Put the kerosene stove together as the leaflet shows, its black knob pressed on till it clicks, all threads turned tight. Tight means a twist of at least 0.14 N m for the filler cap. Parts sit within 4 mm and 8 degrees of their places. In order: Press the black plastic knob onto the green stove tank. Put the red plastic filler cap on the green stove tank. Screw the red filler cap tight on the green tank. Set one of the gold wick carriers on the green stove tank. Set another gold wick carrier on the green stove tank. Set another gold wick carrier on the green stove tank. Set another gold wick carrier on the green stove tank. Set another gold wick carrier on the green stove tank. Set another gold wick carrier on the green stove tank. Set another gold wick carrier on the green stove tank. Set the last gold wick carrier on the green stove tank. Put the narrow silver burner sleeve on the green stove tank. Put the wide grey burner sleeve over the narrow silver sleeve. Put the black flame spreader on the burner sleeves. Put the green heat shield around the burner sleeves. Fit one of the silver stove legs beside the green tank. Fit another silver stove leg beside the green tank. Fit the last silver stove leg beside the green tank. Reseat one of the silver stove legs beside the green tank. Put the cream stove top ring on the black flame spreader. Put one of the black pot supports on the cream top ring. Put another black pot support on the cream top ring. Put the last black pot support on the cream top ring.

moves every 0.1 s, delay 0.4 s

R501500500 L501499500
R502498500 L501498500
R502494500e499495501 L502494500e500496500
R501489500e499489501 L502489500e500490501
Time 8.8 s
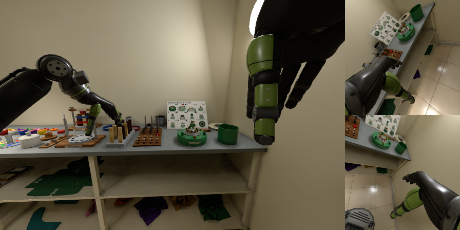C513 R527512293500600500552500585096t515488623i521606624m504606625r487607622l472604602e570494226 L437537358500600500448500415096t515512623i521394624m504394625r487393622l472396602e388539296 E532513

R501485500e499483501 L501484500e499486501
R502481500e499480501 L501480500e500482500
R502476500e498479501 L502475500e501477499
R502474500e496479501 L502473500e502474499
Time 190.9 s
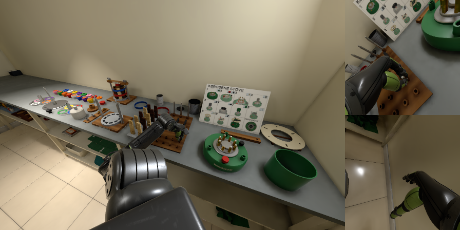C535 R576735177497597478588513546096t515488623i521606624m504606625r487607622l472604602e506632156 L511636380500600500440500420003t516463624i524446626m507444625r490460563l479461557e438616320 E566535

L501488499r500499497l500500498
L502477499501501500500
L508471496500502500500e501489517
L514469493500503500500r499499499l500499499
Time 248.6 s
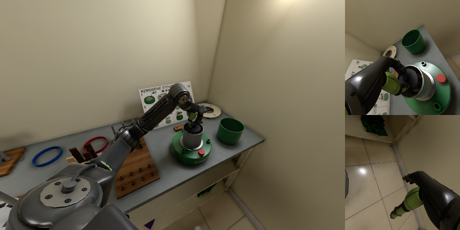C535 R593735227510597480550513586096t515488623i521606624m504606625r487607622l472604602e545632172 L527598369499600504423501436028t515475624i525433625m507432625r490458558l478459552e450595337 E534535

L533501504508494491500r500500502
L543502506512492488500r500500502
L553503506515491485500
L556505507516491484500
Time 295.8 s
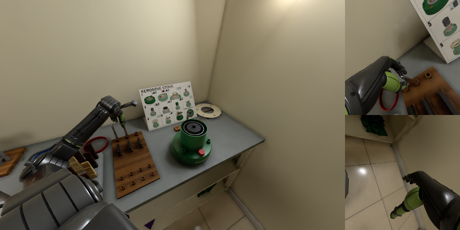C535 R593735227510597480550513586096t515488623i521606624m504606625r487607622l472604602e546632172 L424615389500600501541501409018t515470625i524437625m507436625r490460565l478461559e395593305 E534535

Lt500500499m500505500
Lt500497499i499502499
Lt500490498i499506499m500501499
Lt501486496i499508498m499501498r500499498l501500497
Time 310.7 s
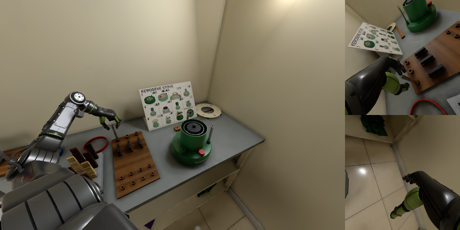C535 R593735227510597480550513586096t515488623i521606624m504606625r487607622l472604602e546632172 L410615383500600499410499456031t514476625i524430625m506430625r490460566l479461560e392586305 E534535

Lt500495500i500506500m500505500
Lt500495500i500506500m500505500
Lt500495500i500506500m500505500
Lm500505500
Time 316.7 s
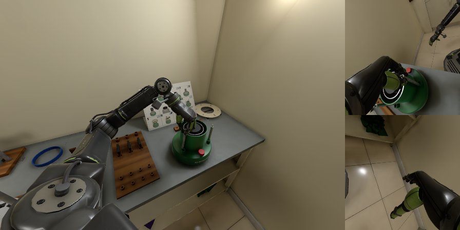C535 R593735227510597480550513586096t515488623i521606624m504606625r487607622l472604602e545632172 L513594350500600499406501533002t514462624i525445626m506445625r490457556l478459551e429580338 E534535

hold
hold
hold
hold
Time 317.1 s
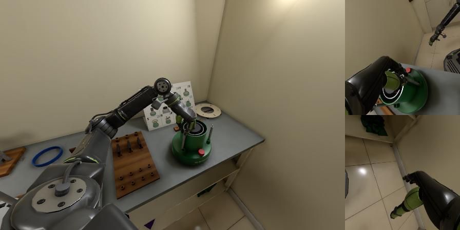C535 R593734227510597480550513586096t515488623i521606624m504606625r487607622l472604602e545632172 L512594350500600499406501533002t514462624i525445626m506445625r490457556l478459551e429580338 E534535

L499502499499500497500
L499505499497500495500
L499509499498500496500
L499512500499500498500
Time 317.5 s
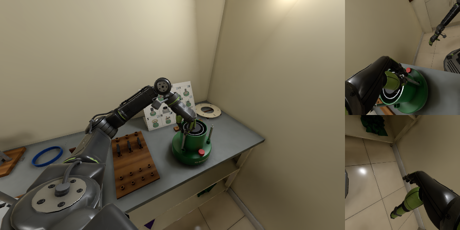C535 R593735227510597480550513586096t515488623i521606624m504606625r487607622l472604602e545632172 L513594350500600499406501533002t514462624i525445626m506445625r490457556l478459551e429580338 E534535

L499514499
L500513499
L501509499
L501503499
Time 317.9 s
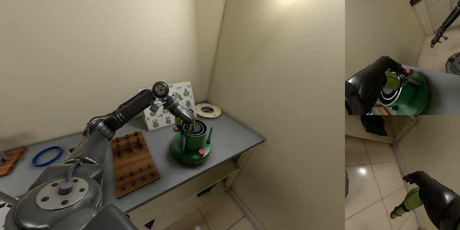C535 R593734227510597480550513586096t515488623i521606624m504606625r487607622l472604602e545632172 L512598350506600497406507533002t514462624i525445626m506445625r490457556l478459551e427582337 E534535

L500500499
hold
hold
Lt503491498i498508498m500502499
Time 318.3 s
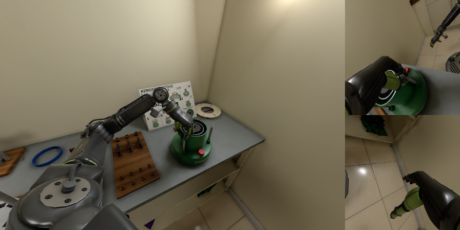C535 R593734227510597480550513586096t515488623i521606624m504606625r487607622l472604602e545632172 L512603350506600496406507533002t514462624i525445626m506445625r490457556l478459551e425584335 E534535

Lt501497499i499503499m500501499
L500498499t500501500i500499500m500499500
L500498499t500503499i500497499m500497500
L501497499t500505499i500495499m500495500
L501495499t500514500i499484499m500485500r500502504l500500503
L500487499t500512500i499487499m500487500r500501504l500501503
L500478499t501507500i499492500m500492500r500502507l501502506
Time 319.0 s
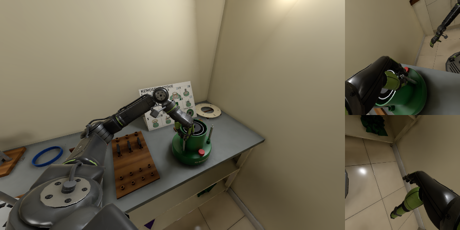C535 R593735227510597480550513586096t515488623i521606624m504606625r487607622l472604602e545632172 L512603350506600496406507533004t514463625i525444626m506445625r490457556l478459551e425584335 E534535

L501474502500499500500r500500504l501501503
L502476507500498500500i500501500r500500503l500500503
L503484517500495501500i500501500r500500502l500500502
L506492528501492501500r500500502
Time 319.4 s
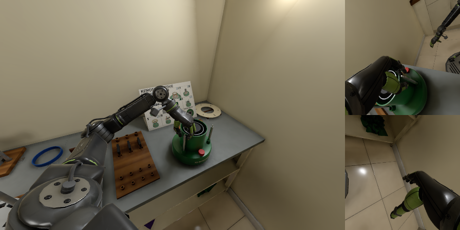C535 R593734227510597480550513586096t515488623i521606624m504606625r487607622l472604602e545632172 L512600350506600496406507533028t514474624i524431625m506432625r490459559l478459553e426583336 E534535

L509495540501489502500r500500502
L510496549501487502500l501500501
L510496549501487502500r500501501
L509496544501488502500
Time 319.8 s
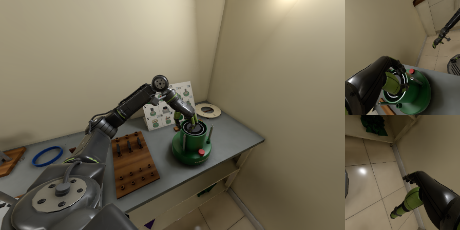C535 R593735227510597480550513586096t515488623i521606624m504606625r487607622l472604602e545632172 L513591353506600496405507531031t515476624i524430625m506430625r490459563l478460557e429580339 E534535

L508496538501489502500
L507497531502491502500
L505499523502493502500
L503501517501495501500
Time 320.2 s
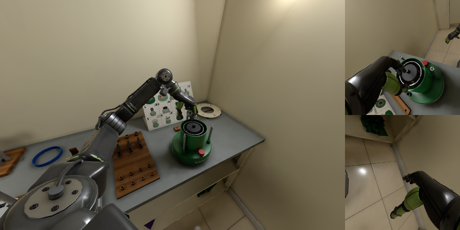C535 R593735227510597480550513586096t515488623i521606624m504606625r487607622l472604602e545632172 L517589374503600498401504512031t515476624i524431625m506430625r490459565l479460559e439576342 E534535

L502504510501497500500
L501507504
L500506500
L500502499
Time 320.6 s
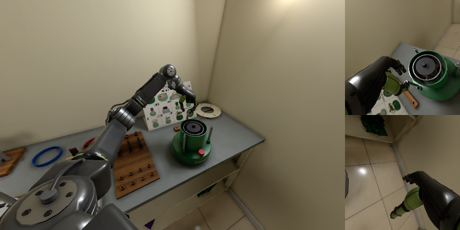C535 R592735227510597480550513586096t515488623i521606624m504606625r487607622l472604602e545632172 L520589389500600499400500498031t515476624i524431625m506430625r490460566l479460559e448572344 E534535

L500500499
hold
hold
hold
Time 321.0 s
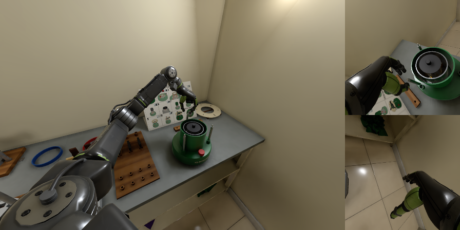C535 R592735227510597480550513586096t515488623i521606624m504606625r487607622l472604602e545632172 L520591392500600500400500495031t515476624i524431625m506430625r490460566l479460559e450572344 E534535

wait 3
L499505501
L499512502500499500500
L500516501
L500516500
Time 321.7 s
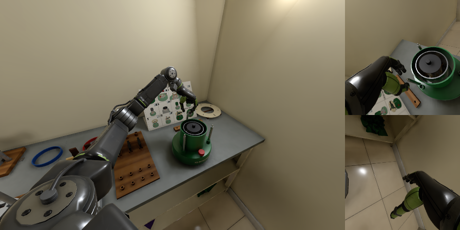C535 R593735227510597480550513586096t515488623i521606624m504606625r487607622l472604602e545632172 L521592392500600500400500495031t515476624i524431625m506430625r490460566l479460559e450572344 E534535

L500516499
L499515499500500500500e495505498
L499508499
hold
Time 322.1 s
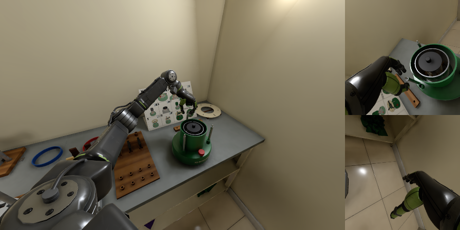C535 R593735227510597480550513586096t515488623i521606624m504606625r487607622l472604602e545632172 L520596393500600500400500495031t515476624i524431625m506430625r490460566l479460559e449575344 E534535

hold
hold
Lt500496500i500504500m501504500
hold
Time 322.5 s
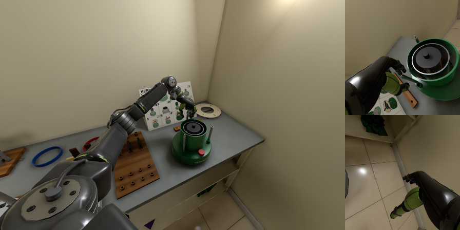C535 R593735227510597480550513586096t515488623i521606624m504606625r487607622l472604602e545632172 L520603393500600500400500494031t515476624i524431625m506430625r490460566l479460559e448577343 E534535

Li500504500m500504500
Lt500497500i500504500m500504500
Lt500497500i500504500m500504500
Li500505500m500504500
Lt500497500i500505500m500505500
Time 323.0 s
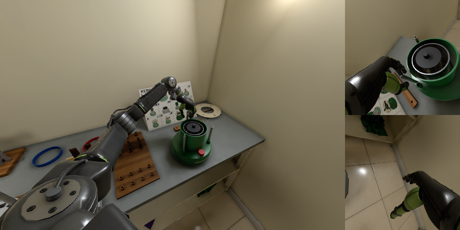C535 R593735227510597480550513586096t515488623i521606624m504606625r487607622l472604602e545632172 L520603393500600500400500495024t515473624i524434625m507433625r490460566l479460559e448577343 E534535

Lt500497500i500505500m500505500
Lt500497500i500505500m500505500
Lt500497500i500505500m500505500
Lt499497500i500505500m500505500
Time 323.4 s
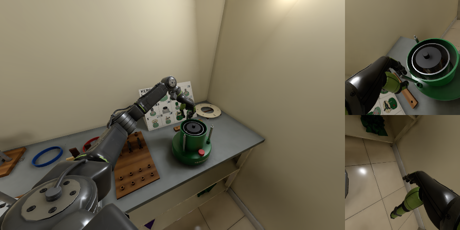C535 R593735227510597480550513586096t515488623i521606624m504606625r487607622l472604602e545632172 L520603393500600500400500495016t515470624i524439625m506438625r490460566l479460559e448577343 E534535

Lt499496500i500505500m500505500
Lt500498499i499501499m500500499
Lt501494498i499502498m500502498r500500499
Lt502489497i498504498m499504498r500500497l500500497
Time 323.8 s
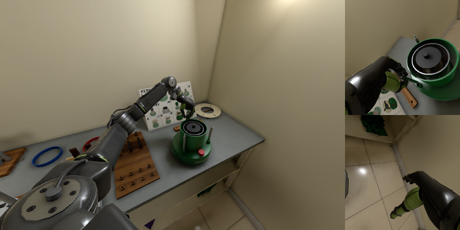C535 R593735227510597480550513586096t515488623i521606624m504606625r487607622l472604602e545632172 L520603393500600500400500495008t516467624i524444626m506444625r490460566l479460559e448577343 E534535

Lt502489497m499505498
Lt501490497i499506498r500500497l501500497
Li499507497m500505497r500500497l501499498
Lm500505498l501499498
